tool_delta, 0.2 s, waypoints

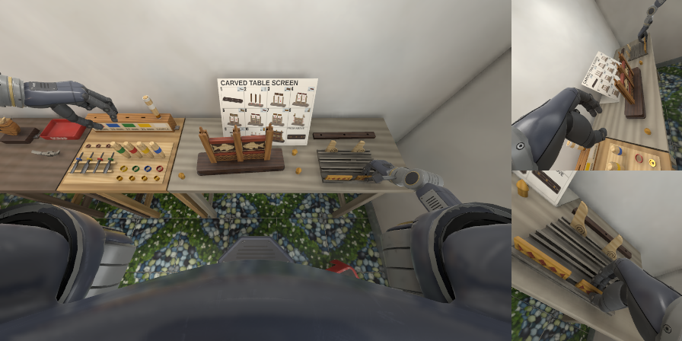R 485 675 325, 0 100 0, 0 0 100, 3, tips 15 37 124, 24 56 126, 6 56 126, -10 40 63, -21 39 57. L -422 357 346, 17 98 12, -81 21 -55, 30, tips 15 -25 124, 24 -69 125, 6 -70 126, -10 -40 66, -22 -39 60. Base. Head 0 62. Camera 714, 0 88 47, 100 0 0

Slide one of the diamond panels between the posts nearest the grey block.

R500500498500500500497t502515495i499493497m500493496r500500497l501501498 L500500500500500500501t500500500i500499500m500500500r500500500l500500500 B500500500
